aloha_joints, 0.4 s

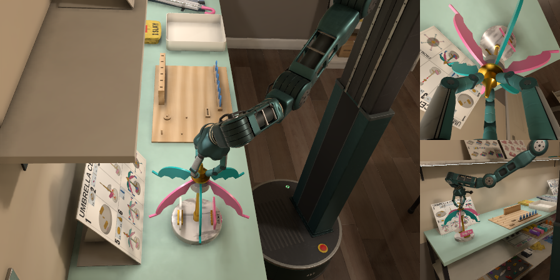R joints -32 53 51 -46 -112 -72, 601 216 281, 20 -4 -98, -5 100 -5, 26, tips 0 -22 152, 18 11 152, -18 10 152. Torso joints 833. Base. Camera 881 903 1183, -27 -63 -72, -94 32 7
[-0.561, 0.932, 0.892, -0.805, -1.956, -1.256, 0.17, 0.000, -0.022, 0.152, 0.018, 0.011, 0.152, -0.018, 0.010, 0.152, 0.833, 0.000, 0.000, 0.000]

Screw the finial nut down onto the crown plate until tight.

[-0.508, 0.697, 1.372, -0.656, -1.616, -1.972, 0.20, 0.000, -0.023, 0.152, 0.020, 0.012, 0.152, -0.019, 0.011, 0.152, 0.833, 0.000, 0.000, 0.000]
